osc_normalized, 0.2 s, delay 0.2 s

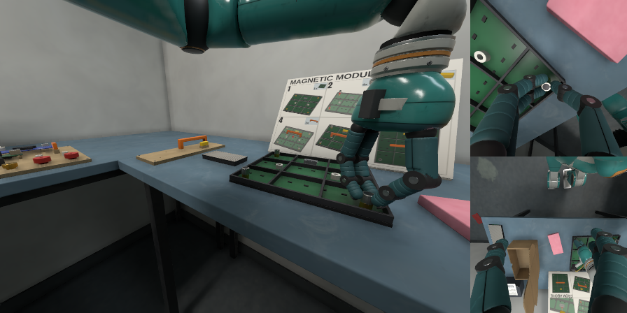R 290 -150 1085, 0 0 -100, 0 100 0, 126, tips 0 -75 146, 12 74 147, -12 74 147. L 440 -5 832, 0 0 -100, -74 -67 0, 4, tips 0 11 145, 12 -9 146, -12 -12 146. Base. Head 33 16. Camera 172 50 939, 81 52 -27, 54 -84 0

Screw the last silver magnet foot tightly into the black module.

[0.000, 0.000, 0.000, 0.000, 0.000, 0.000, -1.00, 0.000, 0.000, 0.000, 0.000, 0.000, 0.000, 0.000, 0.000, 0.000, -0.002, 0.009, -0.001, 0.000, -0.001, -0.592, 1.00, 0.000, 0.006, 0.006, 0.000, -0.014, 0.003, 0.000, 0.000, 0.000, 0.000, 0.000, 0.000, 0.000, 0.000]
